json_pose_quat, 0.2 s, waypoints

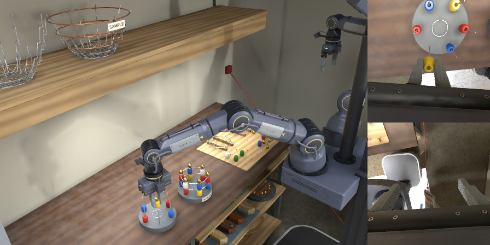R 278 -375 378, 0 0 -100, 0 -100 0, 110. L 344 743 143, 0 0 -100, -12 -99 0, 19. Base. Camera -429 1287 993, 65 -59 -48, -69 -73 -4
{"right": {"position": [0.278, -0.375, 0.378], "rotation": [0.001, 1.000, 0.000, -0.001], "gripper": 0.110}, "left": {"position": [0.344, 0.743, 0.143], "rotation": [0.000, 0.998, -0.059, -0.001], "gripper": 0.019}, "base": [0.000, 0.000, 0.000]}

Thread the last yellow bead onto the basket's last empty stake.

{"left": {"position": [0.344, 0.742, 0.132], "rotation": [0.000, 0.998, -0.059, 0.000], "gripper": 0.010}}
